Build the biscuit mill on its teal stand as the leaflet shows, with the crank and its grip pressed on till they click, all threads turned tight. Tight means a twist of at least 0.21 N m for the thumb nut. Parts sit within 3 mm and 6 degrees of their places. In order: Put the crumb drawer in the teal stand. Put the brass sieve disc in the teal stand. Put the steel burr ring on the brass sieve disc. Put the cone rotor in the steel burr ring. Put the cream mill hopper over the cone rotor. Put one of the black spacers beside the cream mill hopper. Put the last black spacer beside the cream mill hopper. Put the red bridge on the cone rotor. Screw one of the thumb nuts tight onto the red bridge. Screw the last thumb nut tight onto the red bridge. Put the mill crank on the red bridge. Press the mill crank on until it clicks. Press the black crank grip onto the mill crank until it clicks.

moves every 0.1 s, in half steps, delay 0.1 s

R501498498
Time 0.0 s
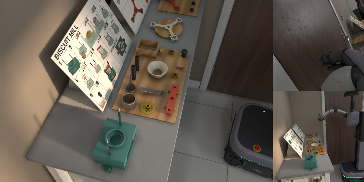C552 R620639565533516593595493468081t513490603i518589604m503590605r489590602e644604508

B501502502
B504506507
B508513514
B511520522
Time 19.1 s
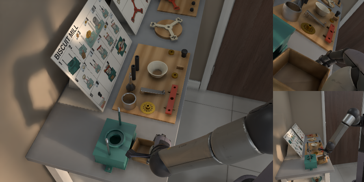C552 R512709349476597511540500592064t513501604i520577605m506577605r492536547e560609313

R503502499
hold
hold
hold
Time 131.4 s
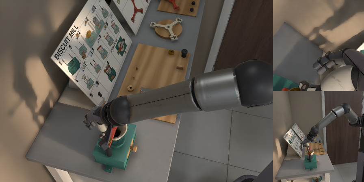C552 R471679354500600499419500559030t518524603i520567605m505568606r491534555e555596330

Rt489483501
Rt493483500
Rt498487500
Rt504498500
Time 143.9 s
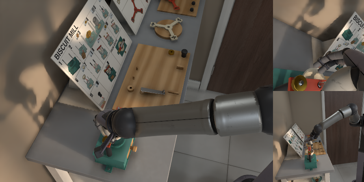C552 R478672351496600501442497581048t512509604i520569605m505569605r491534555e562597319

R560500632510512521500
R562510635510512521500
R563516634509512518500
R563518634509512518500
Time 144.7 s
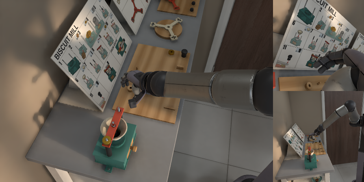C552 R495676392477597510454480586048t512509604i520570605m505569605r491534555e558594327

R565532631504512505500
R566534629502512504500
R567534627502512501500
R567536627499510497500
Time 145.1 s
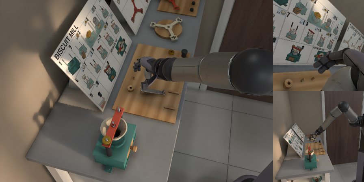C552 R504681413475596513460477589048t512509604i520570605m505569605r491534555e552594341

R569538626499510494500e474512618
R569540626496512492500e482516624
R569544626494512491500
R569546626492512490500
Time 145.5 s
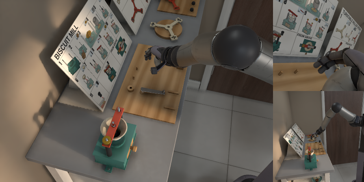C552 R515687433479597514464479591048t512509604i520570605m505569605r491534555e549596360

R567548624492512487500
R568550623490510486500
R568552620490510483500
R568554620488510482500
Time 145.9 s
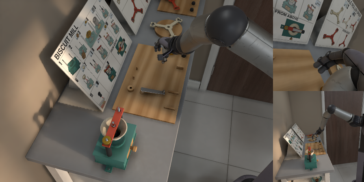C552 R525695452486599510469486594048t512509604i520570605m505569605r491534555e552599382

R565556613486512481500
R559554604487510484500
R548548585489508485500
R538538565491506489500
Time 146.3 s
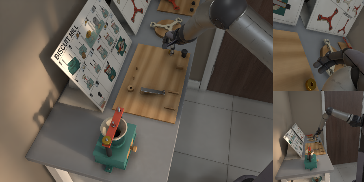C552 R534704469496600503473496596048t512509604i520570605m505569605r491534555e560606400

R524524539
hold
hold
hold
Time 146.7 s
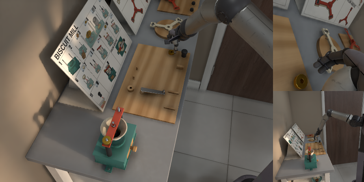C552 R538708476500600500475500597048t512509604i520570605m505569605r491534555e564609406

hold
hold
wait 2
R498502496
hold
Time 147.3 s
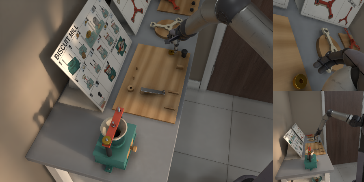C552 R538708476500600500475500597048t512509604i520570605m505569605r491534555e564609406

R498502496
hold
hold
hold
R499516502t500506500i500495500m500495500
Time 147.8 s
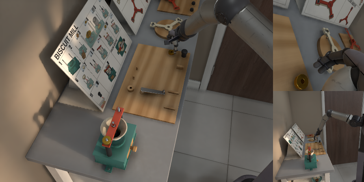C552 R538708476500600500475500597048t512509604i520570605m505569605r491534555e563610406

R498532503
R498546503t500506500i500495500
R499546502t500504500i500495500m500495500
R502534501t500504500i500495500m500495500
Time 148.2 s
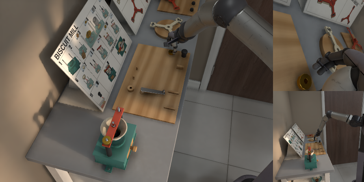C552 R538713476500600500475500597038t512514604i520565605m505565605r491534555e562615407

Ri500495500
Rt500504500i500495500m500495500
Ri500495500m500496500
Rt500504500i500495500m500495500
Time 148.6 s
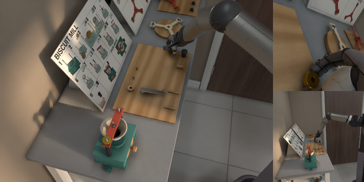C552 R538717477500600500475500597028t513518604i520559605m505559605r491534555e562617407

Rt500504500i500495500m500495500
R499498497t500504500i500495500m500495500
Rt500502500i500499500m500499500
Rt501508498i499497499m500498499r500500499
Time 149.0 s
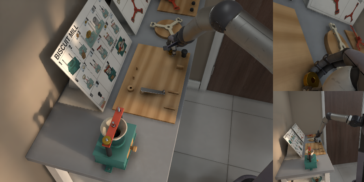C552 R538717477500600500475500597022t512520605i520555606m505555606r491534555e562617407

Rt501514496i499495498m500495497r500500497
Rt501516496i499493498m500493497
Rt501516496i499491498m500492497
Rt501515496r500500498
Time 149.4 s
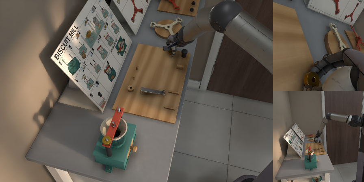C552 R538717477500600500475500597020t513522604i520554605m505555605r491534552e562617407

Rr500500498
R499496497r500500498
R496480488500498500500
R488464475500496500500r500501498
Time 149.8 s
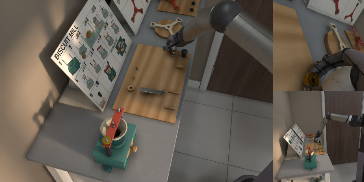C552 R538716476500600500475500597020t513522604i520554606m505555605r491534550e562617407

R473446447500492500500
R458436420500488500500
R445432396500484500500r500501498
R440432383500482500500
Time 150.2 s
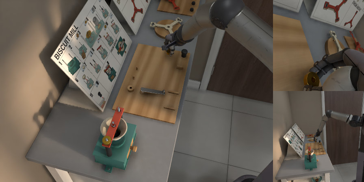C552 R532708467500600500470500595020t513522604i520554606m505555605r491535549e558607399

R437434376500482500500
R435434372500482500500
R435436372500482500500
R435438372498482499500
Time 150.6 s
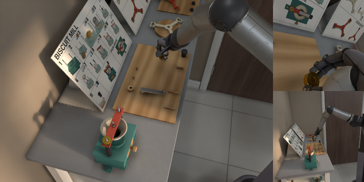C552 R522698448499600500461499592020t513522604i520554606m505555605r491536547e554597383

R435440372498480499500
R434442371498480499500
R435444369500480500500
R435444369500482500500
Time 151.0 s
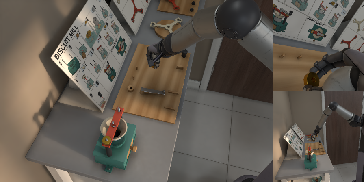C552 R512689429500600500452500588020t513522604i520554606m505555605r491536547e554590368

R435446369500482500500
R435446369500482500500
R435448369500482500500
R433450368500482500500e523482436
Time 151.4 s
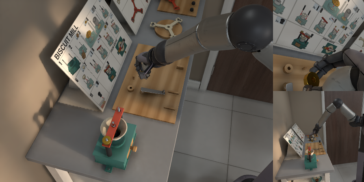C552 R501681409500600500444500583020t513522604i520554606m505555605r491536547e557585354

R434454367500480500500
R434458367500480500500
R435462372500482500500
R438472379500484500500
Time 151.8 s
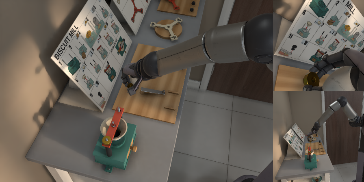C552 R491674389500600500436500576020t513522604i520554606m505555605r491536547e560584345

R450486397500486500500
R463500421498488499500
R478504451
hold
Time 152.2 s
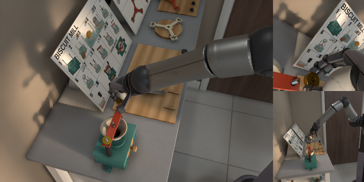C552 R484673375500600500431500572020t513522604i520554606m505555605r491536547e559586340

R497500491
R501498496
hold
hold
hold
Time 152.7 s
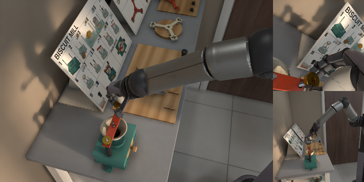C552 R483674374500600500430501572020t513522604i520554606m505555605r491536547e559586340

hold
hold
R504496501
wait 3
R503498499
hold
hold
R503500499
R503502499503500499500
R503504499502500497500
